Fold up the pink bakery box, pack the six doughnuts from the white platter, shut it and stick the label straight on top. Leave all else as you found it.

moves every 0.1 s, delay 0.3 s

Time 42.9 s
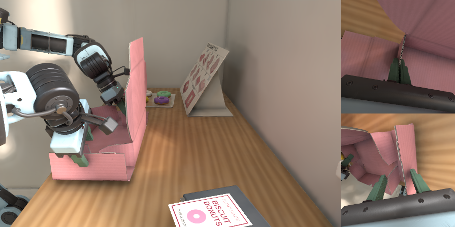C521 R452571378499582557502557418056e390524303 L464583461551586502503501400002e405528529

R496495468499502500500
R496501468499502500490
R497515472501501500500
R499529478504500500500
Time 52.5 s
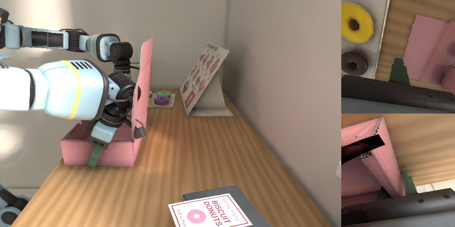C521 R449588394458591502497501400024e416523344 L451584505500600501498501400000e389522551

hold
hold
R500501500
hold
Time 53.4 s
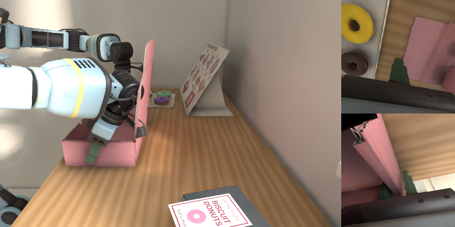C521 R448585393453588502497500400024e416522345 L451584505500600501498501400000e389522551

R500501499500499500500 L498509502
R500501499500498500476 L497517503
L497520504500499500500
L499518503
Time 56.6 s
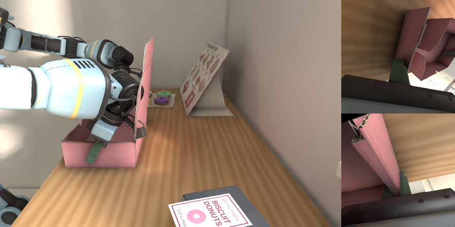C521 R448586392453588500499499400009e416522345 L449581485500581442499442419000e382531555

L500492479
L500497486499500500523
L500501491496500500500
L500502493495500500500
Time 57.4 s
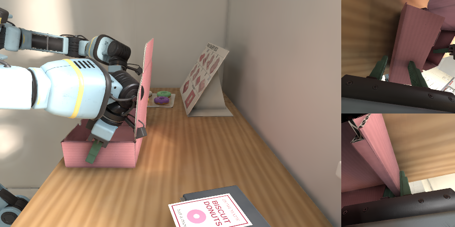C521 R448586392453588500499499400009e416522345 L449574470500581442499442419050e389529550

L501503493486500501500
L501503488486500500500
L502502483490500500495
L501504480500500500500
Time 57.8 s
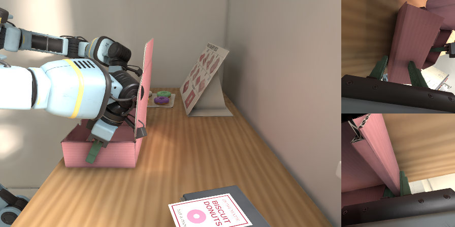C521 R448586392453588500499499400009e416522345 L449574469500576435500435424050e388531550

L501507482510500500496
L501509488516501501500
L500509494518501502497e519483486
L500508498518502504500
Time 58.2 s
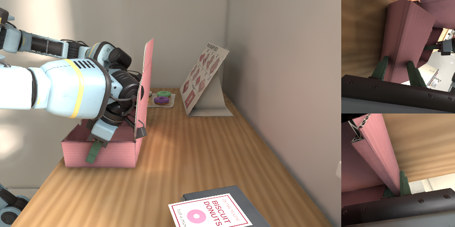C521 R448586392453588500499499400009e416523345 L449575462500571430499430429044e388535549

L500507499517503505500
L501507499517503507497
L501507499517503508500
L501507499516503508500
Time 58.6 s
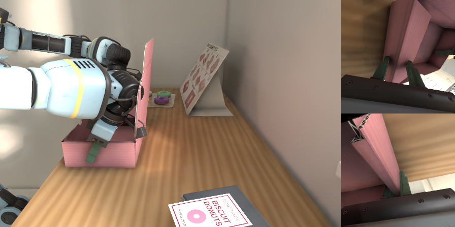C521 R448586392453588500499499400009e416523345 L449577459495586450499450414041e396529542

L501507499515503508500
L501505499510502505500
hold
hold
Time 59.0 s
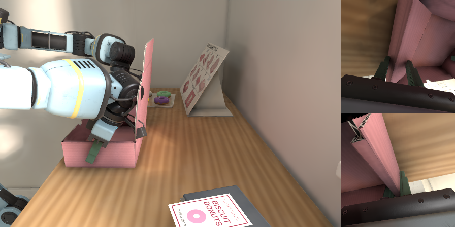C521 R448586392453588500499499400009e416523345 L449579459484595472500472404039e404525532

hold
L500504500506500505494
L500507501512501509490
L501509500514501511500
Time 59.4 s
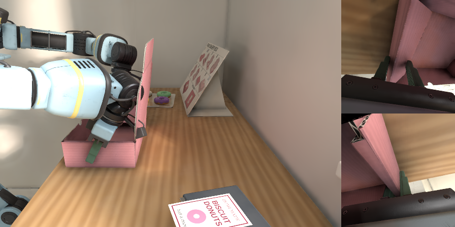C521 R448586393453588500499499400009e416523345 L449580459481596478499478403039e407523527

L501510500513501512494
L501513501509501514500
L500516500504501515490
L500515501501501511490
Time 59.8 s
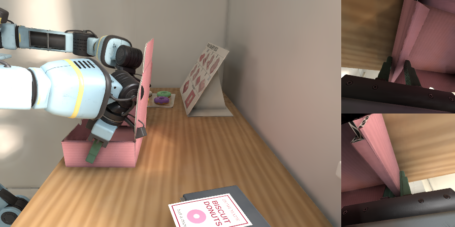C521 R448586393453588500499500400009e416523345 L449582460469595495500495400025e411522518

L500512499499500504491
L499509499
L499508499499500499492
L499507498499500500493
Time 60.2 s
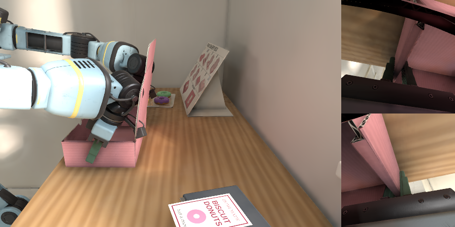C521 R448586393453588500499500400009e416523345 L449584461452588502499501400017e414524505

L499507497499500500494
L499506497500500500495
L499506496500500500495
L499506496499500500495
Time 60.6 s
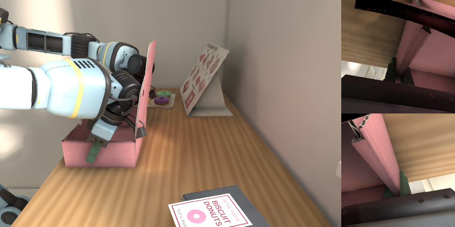C521 R448586393453588500499500400009e416523345 L449585462453588501499501400010e414525505

hold
hold
hold
hold
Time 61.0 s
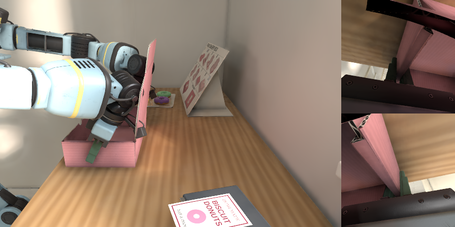C521 R448586393453588500499500400009e416523345 L449585462453588501499501400008e414525505

hold
hold
R500506501501500500507 L499505495499500500507
L499506495
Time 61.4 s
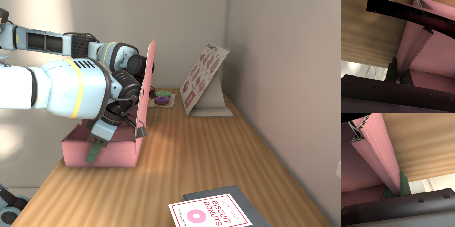C521 R448586393453588500499500400009e416523345 L449585462453588502499501400008e414525505

L499510496
L499515497
L500520498
L499523498e499508498
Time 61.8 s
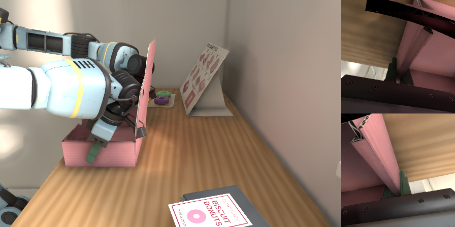C521 R448586393453588500499500400009e416523345 L449585462453588502499501400009e414525505

L499524499
L499525499
L498524500
R500506502500500500515 L497521500499499504515
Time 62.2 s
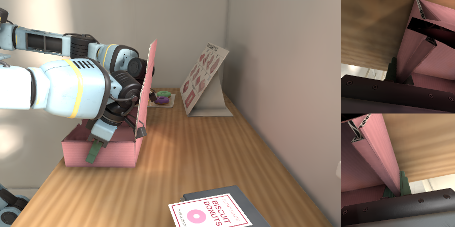C521 R448586393453588501499500400010e416523345 L450588462454589502499501400009e414526504

hold
hold
hold
L494515501
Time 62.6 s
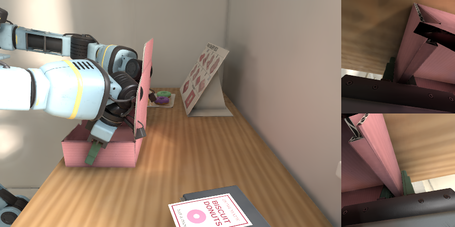C521 R448586393453588501499500400024e416523345 L450590462459591501499500400023e413526506

L494509501
L494502501
L494496501
L495491501
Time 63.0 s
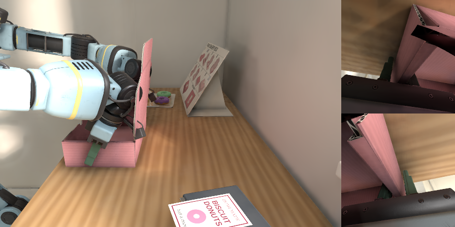C521 R448587393454589501499500400024e416523345 L451590461460592500499500400024e413526507

L497493500
R499502499
hold
hold
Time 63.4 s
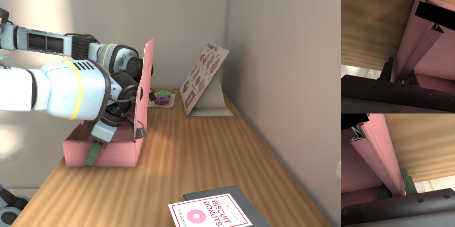C521 R448587393454589501499500400024e416523344 L449587462455589501499500400024e413526507

hold
R500491500500501497500 L502488500500501495500
R501478500500502493500 L503475501500503489500
R500465500500502488500e496474478 L501464502500502485500e496474528
